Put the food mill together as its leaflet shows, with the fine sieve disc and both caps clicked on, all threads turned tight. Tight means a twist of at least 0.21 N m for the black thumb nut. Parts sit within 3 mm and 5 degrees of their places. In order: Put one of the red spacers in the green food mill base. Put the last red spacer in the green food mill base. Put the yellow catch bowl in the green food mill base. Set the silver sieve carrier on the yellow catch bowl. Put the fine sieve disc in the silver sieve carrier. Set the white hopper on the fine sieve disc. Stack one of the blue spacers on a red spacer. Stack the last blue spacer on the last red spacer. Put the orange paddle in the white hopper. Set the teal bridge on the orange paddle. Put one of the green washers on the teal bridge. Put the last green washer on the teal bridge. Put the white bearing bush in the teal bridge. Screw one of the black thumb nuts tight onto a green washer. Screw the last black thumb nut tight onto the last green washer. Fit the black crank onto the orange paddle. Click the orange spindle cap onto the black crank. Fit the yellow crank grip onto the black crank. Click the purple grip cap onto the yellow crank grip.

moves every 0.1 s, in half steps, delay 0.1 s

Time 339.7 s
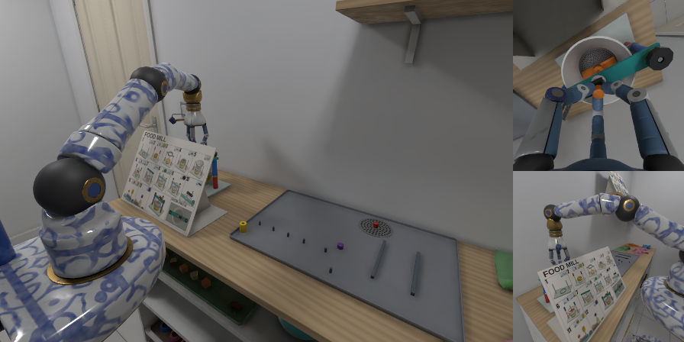C522 R436573509500600501507499600012t500486645i512506646m488506646e426508428

hold
R500494500
R500492500
R501494498
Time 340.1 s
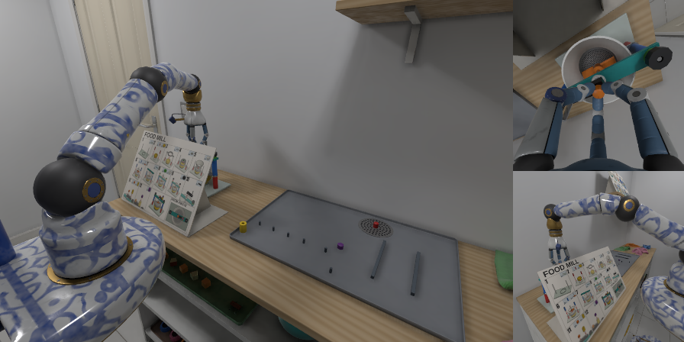C522 R436572509500600501507499600012t500486645i512506646m488506646e426508428

R501494498
hold
hold
R500498500
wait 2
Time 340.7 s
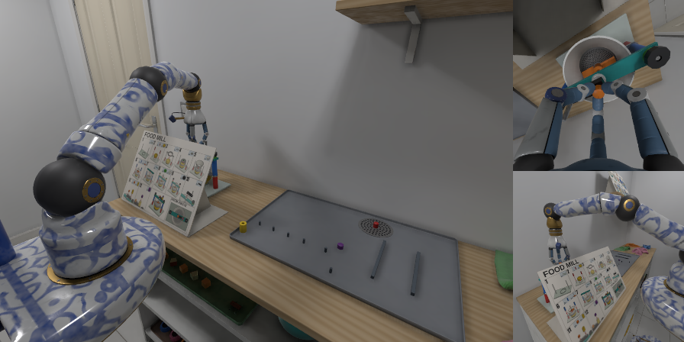C522 R436572509500600501507499600012t500486645i512506646m488506646e426507428

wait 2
R500502500
R500504500
R500506500t500509495i485491491m515494491
R500506500t500507497i489494494m512495494
Rt500502499i496498498m504498498
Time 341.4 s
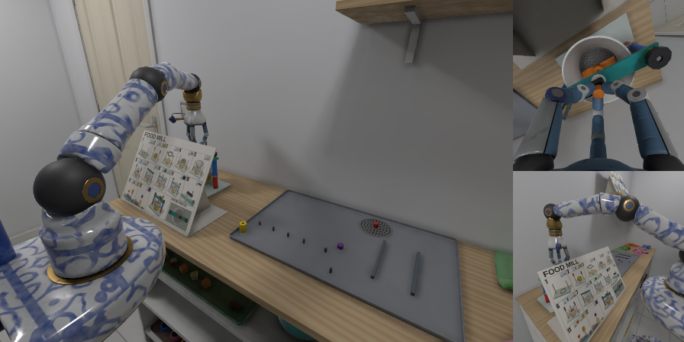C522 R436573509500600501507499600012t500486645i512506646m488506646e426508428

Rt500499500i500501500m499500500
Rt500499500i501501500m499501500
Rt500499500i501501500m499501500
Rt500498500i501501500m498501500
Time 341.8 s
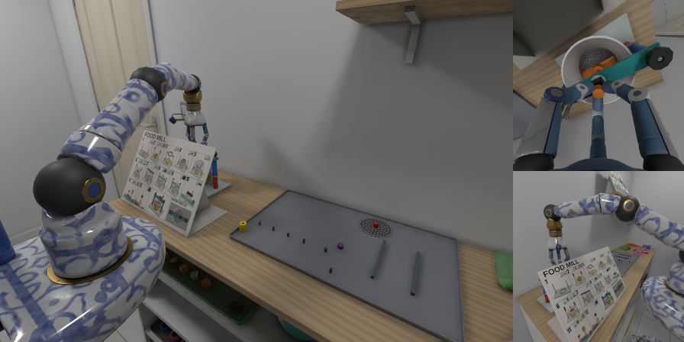C522 R436573509500600501507499600016t500484646i514507647m486507647e426508428

Rt500494500i505504500m494503500
Rm494504500
Rm496503500
hold
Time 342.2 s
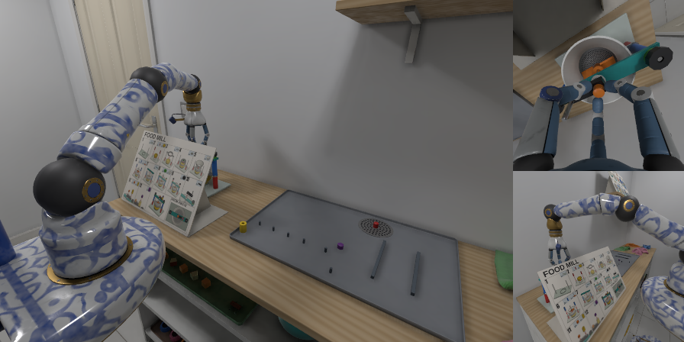C522 R436573509500600501507499600025t500479646i518510647m482509646e426508428

hold
Rt500499501m500501500
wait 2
R501486498
R501468498
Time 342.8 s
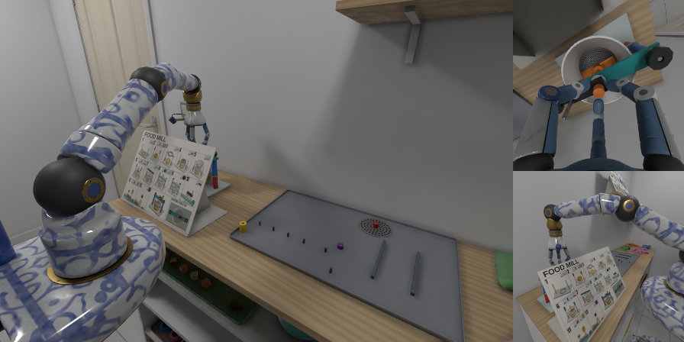C522 R436573509500600501507499600030t500477647i520511647m480512647e426508428

R503444497
R509430492t500498500i502501500m498501500
R527438475t500496500i504502500m496502500
R550456458
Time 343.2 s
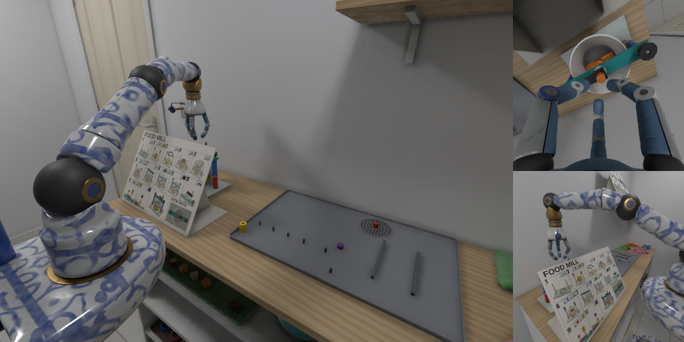C522 R438560508500600501507499600032t500476647i520512647m480512647e426507427

R570484441
R585508429
R593520423
R596522420
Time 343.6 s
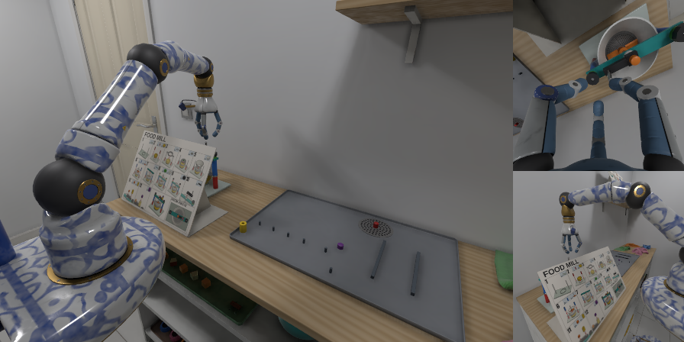C522 R454558494500600501507499600038t500473647i523513647m477514647e432495417

R593522421
R594522420498500499500
R592522414
R586522411
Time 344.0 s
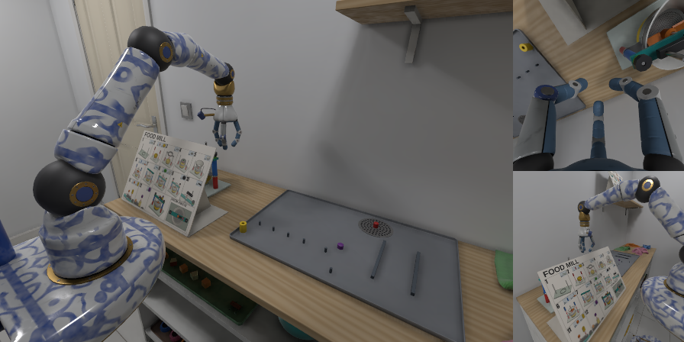C522 R475564476500600500507500600038t500473647i523513647m476514647e440487405

R576524403
R566524397
R545522389
R527522380
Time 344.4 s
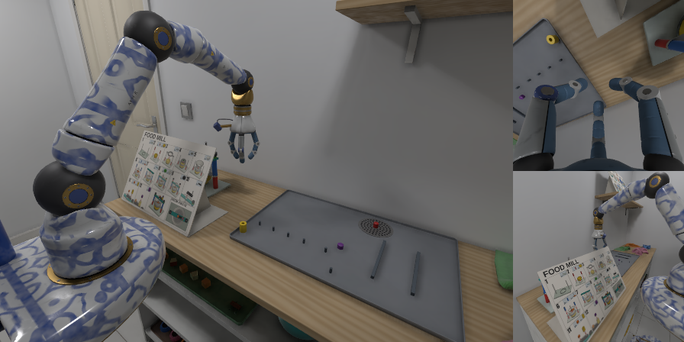C522 R490569454500600500507500600038t500473647i523513647m476514647e444482394

R506520380
R491522381498500499500
R487536401
R490552423
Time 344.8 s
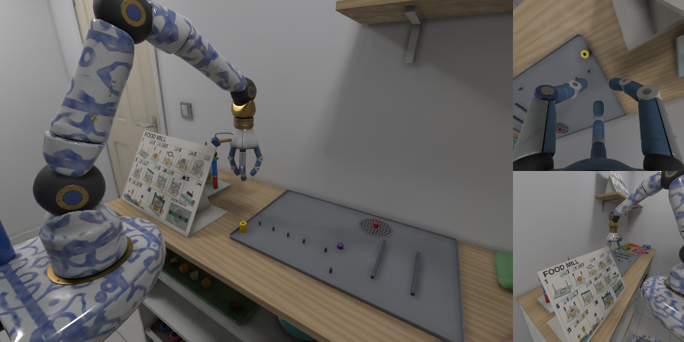C522 R491575428500600501507499600038t500473647i523513647m476514647e440474380

R494570454
R497578478
R498582493e542524520
R501578498
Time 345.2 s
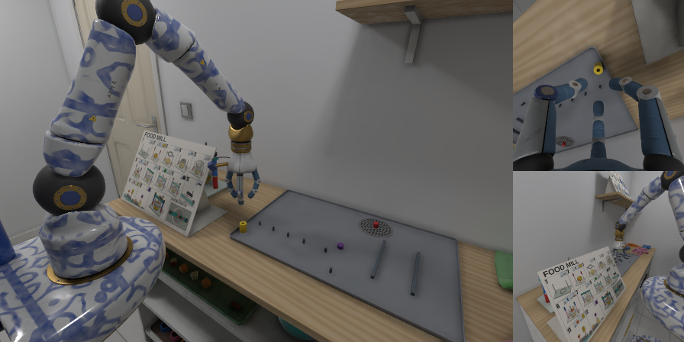C522 R489588420500600500507500600038t500473647i523513647m476514647e442475378

R500560500
R499536502
R498518499
R500508500
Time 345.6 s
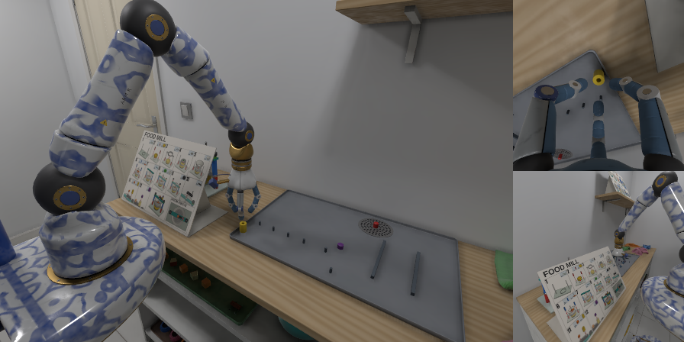C522 R490602419500600500507500600038t500473647i523513647m476514647e449479382

hold
hold
hold
R500510500
R500522500
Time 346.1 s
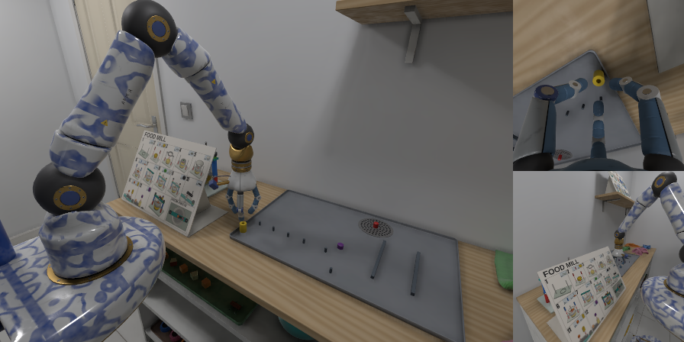C522 R490603420500600500507500600038t500473647i523513647m476514647e449480383

R500538500
R502546501t500502500i498499500m502499500
R502540501t500505498i495497498m505497498
R500528500t500502500i498499500m502499500
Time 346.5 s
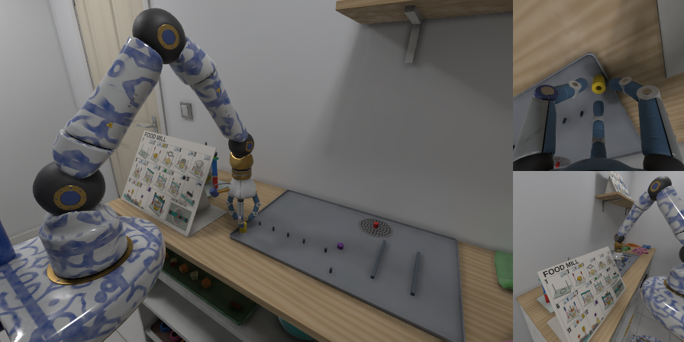C522 R490610420500600500507500600038t500473647i523513647m477513647e453484386

R498514499
hold
hold
Rt500503500i497499500m502499500
Rt500506500i495498500m504498500
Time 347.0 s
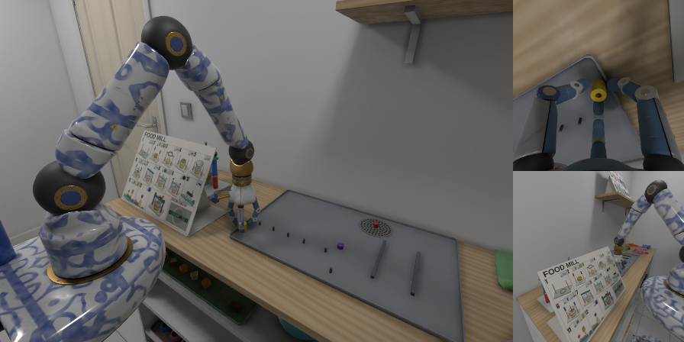C522 R490614420500600500507500600033t500475647i521512647m479512647e455485388

Ri495497500m504498500
Rt500506500i495497500m504497500
Rt500505500i496497500m504497500
Rm504497500
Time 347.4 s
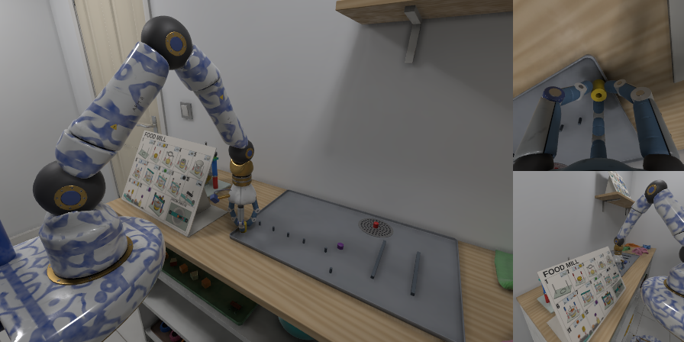C522 R490614420500600500507500600022t500482647i516509647m483510647e455485387

Rt500506497i492495496m507496496
Rt500512494i485491491m515492492
Rt500512493i483491490m515491491
Rt500511494i485491491m514493492
Rt500511494i484490490m515492491
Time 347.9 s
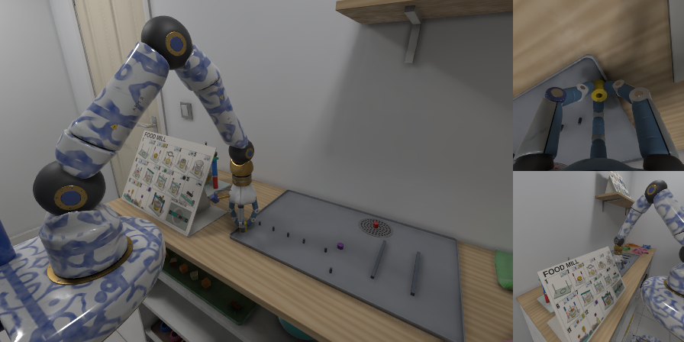C522 R490614420500600500507500600017t500484646i514509647m485509646e455485387

Rt500514493i481489488m518491489
Rt500515492i479488487m519490489
R500496500t500516492m519490489
R500484500
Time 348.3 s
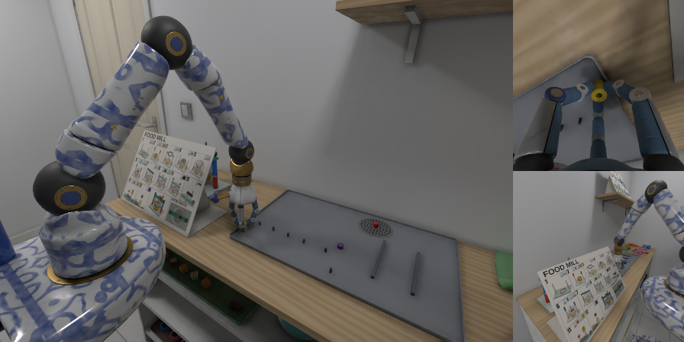C522 R490614420500600500507500600017t500484646i514508646m485508645e455485387

R500468500i479488486
R500446500
R500424500
R500414500
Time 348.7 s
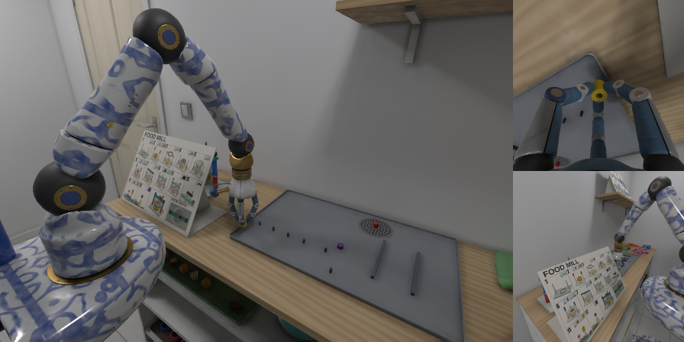C522 R490607420500600500507500600017t500484646i514508646m485508646e452482385

R500412500
R501414504
R499414515
R499422542
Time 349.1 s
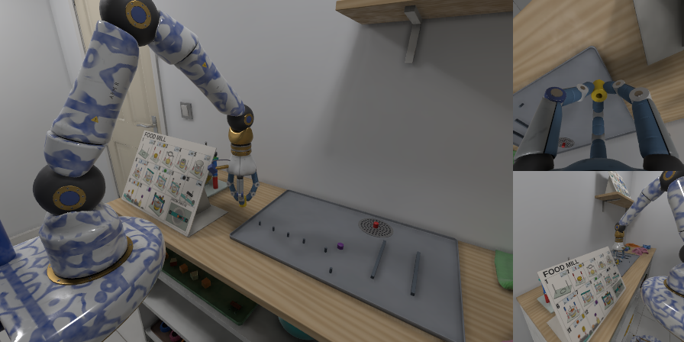C522 R490588420500600500507500600017t500484646i514508646m485508646e442475378

R496434570
R491452598t500515492m520491489
R483468615
R470476621501500503500
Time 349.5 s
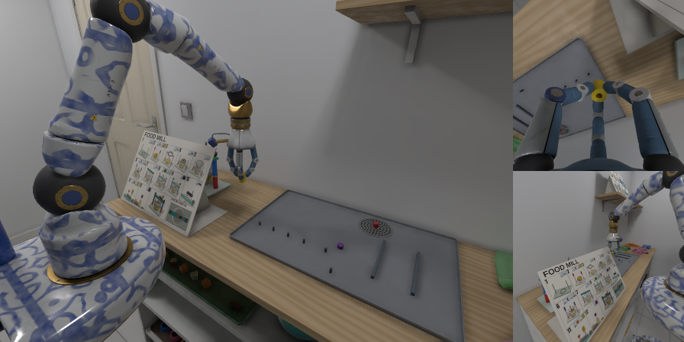C522 R488573434500600500507500600017t500484646i514508646m485508646e440474380

R455476618
R440476611
R434476604504500501500
R428476603
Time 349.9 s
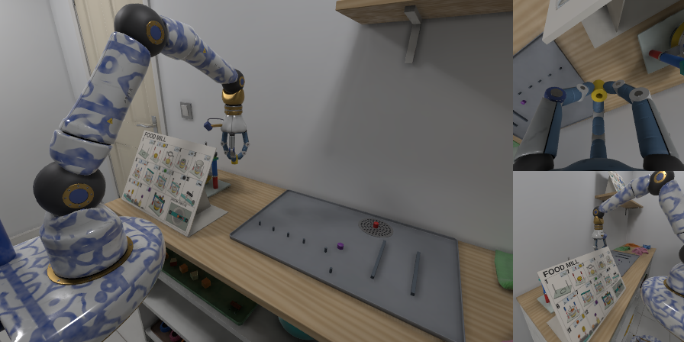C522 R479568459499600500507501600017t500484646i514508646m485508646e441480393

R425476599
R423476599502500501500
R424476595501500503500
R429478588
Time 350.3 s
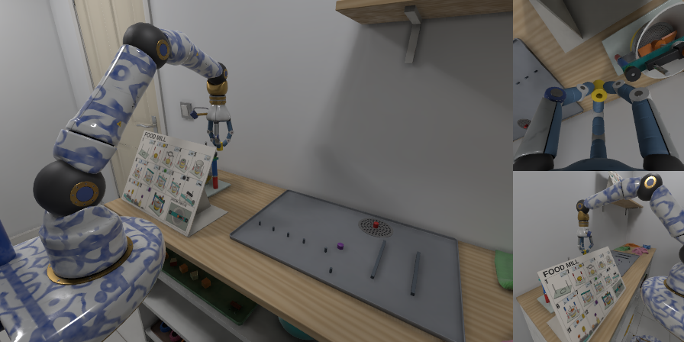C522 R463562482499600501508499600017t500484646i514508646m485508646e438487406

R439480577504500501500
R456486555504500501500
R475492532
R491496514
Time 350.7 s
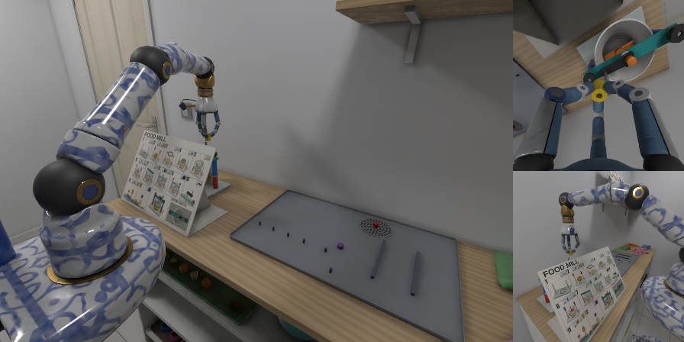C522 R450558498497600502508499600017t500484646i514508646m485508646e433497418

R496498505
hold
hold
hold
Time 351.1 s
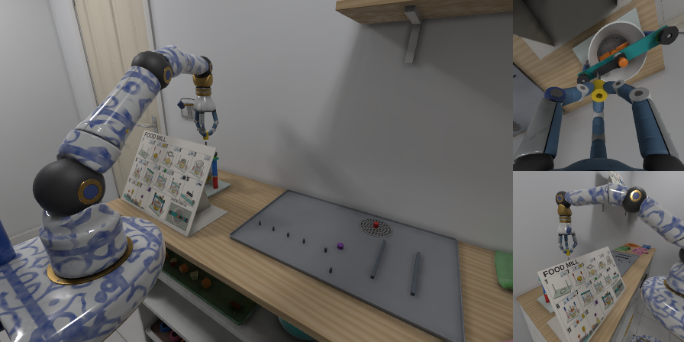C522 R448557500497600502508498600017t500484646i514508646m485508646e433499420

Ri479487486m520492489
hold
hold
R498506499
R496512499
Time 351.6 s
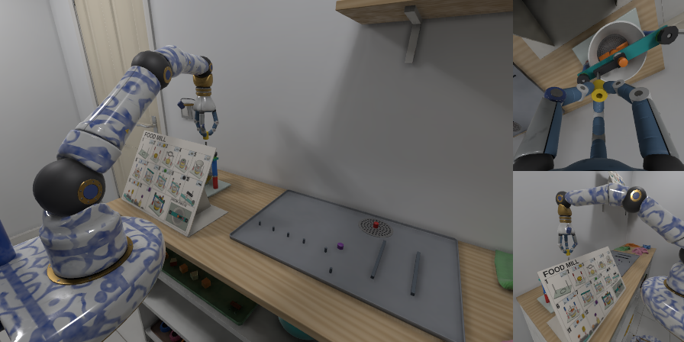C522 R448557500497600502508498600017t500484646i515508646m485509646e433499420

R498512499
R501510498
R501510498
R500508500
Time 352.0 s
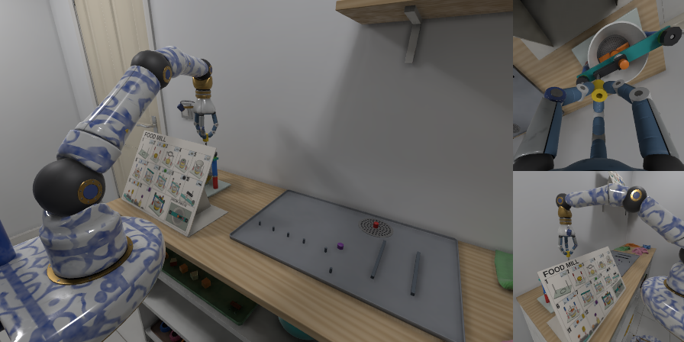C522 R448560500497600502507498600017t500484646i515508646m485509646e433498420

R500506500
R500506500
hold
hold
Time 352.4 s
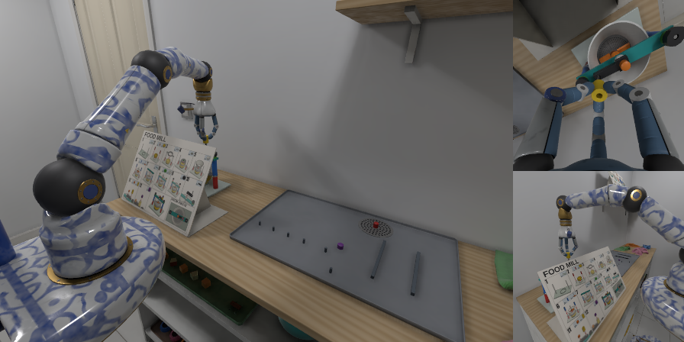C522 R448562500497600502507498600017t500484646i515508646m485509646e433498420

hold
R500508500
R500520500
R500530500
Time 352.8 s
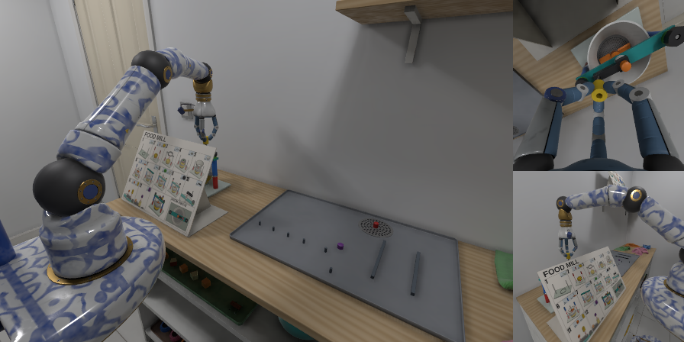C522 R448562500497600502507498600017t500484646i515508646m485509646e433498420

R498534499
R498530499
R500520500
R500510500
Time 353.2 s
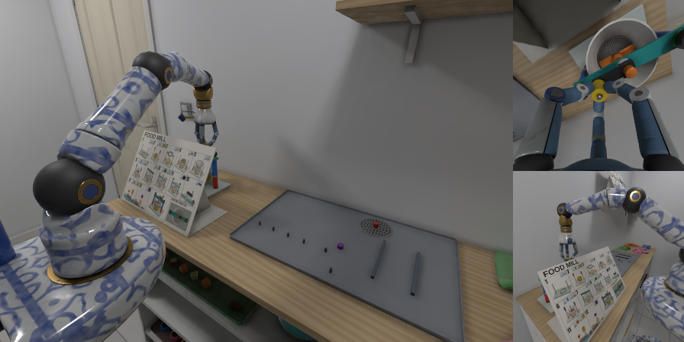C522 R448570500497600502507498600017t500484646i515508646m485509646e433499420

hold
R500500500i478488485
hold
Rt501511495i483491490m515493493
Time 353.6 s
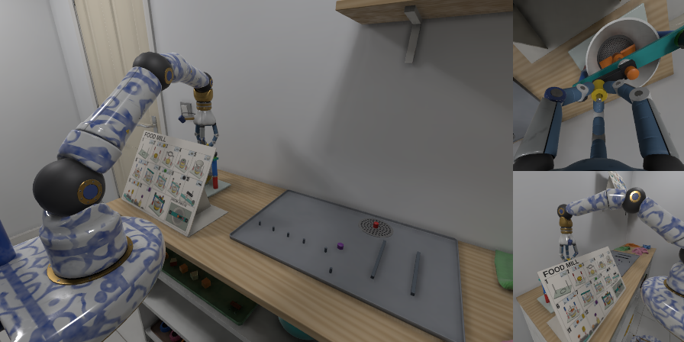C522 R448571500497600502507498600017t500484646i515508646m485509646e433499420

Rt500504499i494497498m505498498
Rt500499500i501500500m499500500
Rt500499500i501500500m499501500
Rt500498499i501500499m499501499
Rt500498500i502501500m499501500
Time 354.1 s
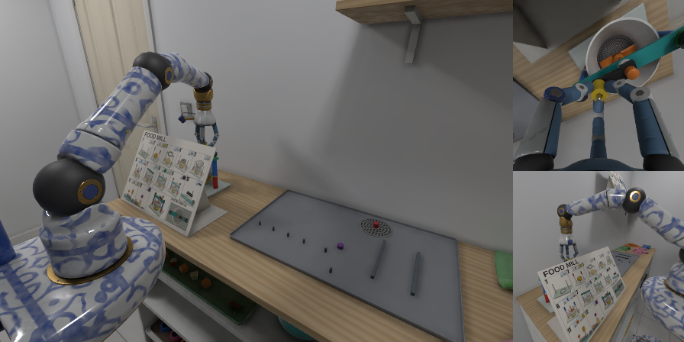C522 R448571500497600502507498600021t500483646i516509647m484509646e433499420

Rt500494500i505503500m495503500
Rt500494500i506504500m495503500
Rt500495500i504503500m496502500
hold
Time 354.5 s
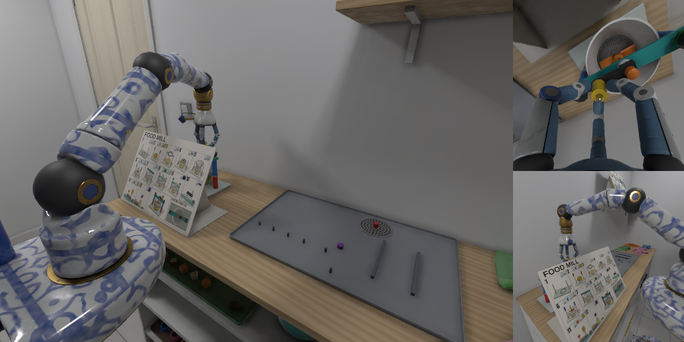C522 R448571500497600502507498600028t500478646i519511646m481511646e433499420

hold
hold
R501484498
R503468497
R518454485
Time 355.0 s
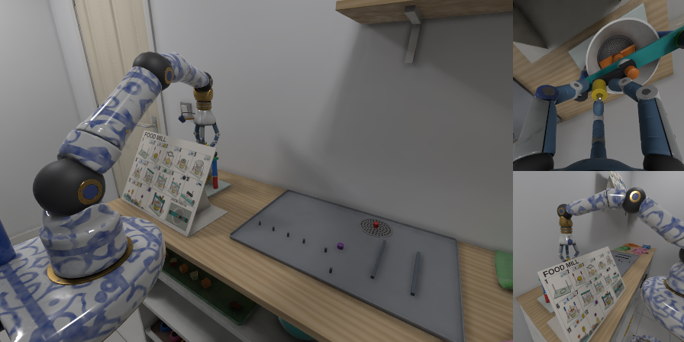C522 R448570500497600502507498600034t500475646i522513646m478513646e433499420

R535454470t500502500i498499500m501499500
R556478451i496498499m503499500
R571508437498500499500t500508497i489494495m510494496
R583528428t500501500i498499500m501499500
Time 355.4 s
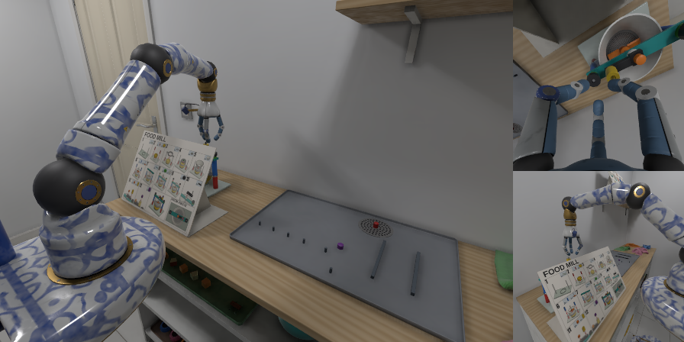C522 R455562494497600502507498600032t500476646i521512646m479512646e436494414

R589536422t500498501i503501501m498501501
R595536418i505503503
R595536418499500497500t500498501
R592538419
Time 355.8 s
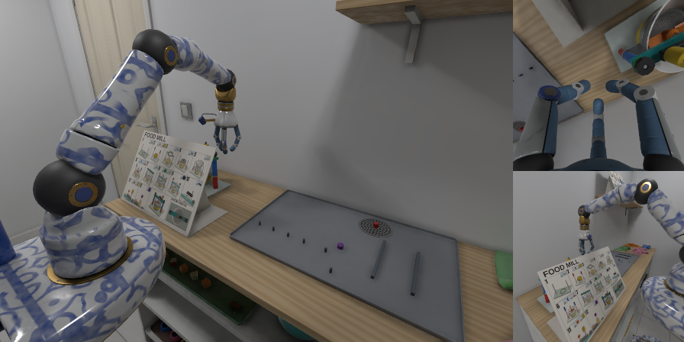C522 R474569477497600502507498600029t500477646i519511646m481511646e443488404

R592536421
R594536420
R592538419
R592538419499500497500
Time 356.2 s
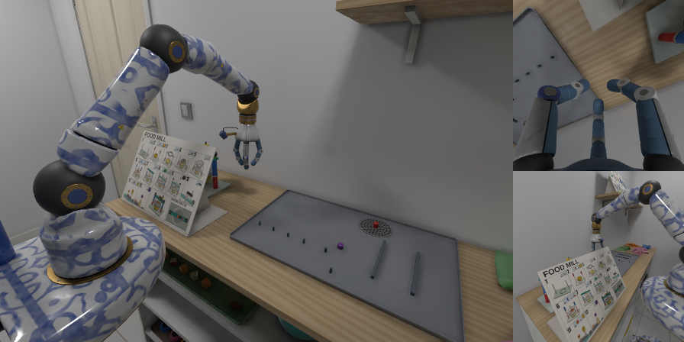C522 R492576461498600501507499600031t500476647i520512647m480511646e451488397

R593538417
R595536418
R594536420
R594538420499500497500
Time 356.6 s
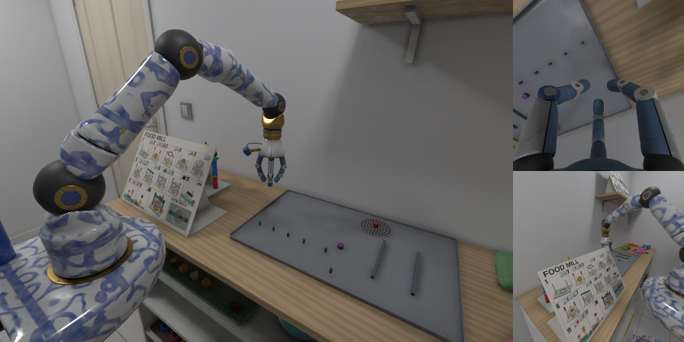C522 R515586441499600501507499600031t500476647i520512647m480511646e461491390

R592538419
R592536421
R592538419
R592538419499500497500
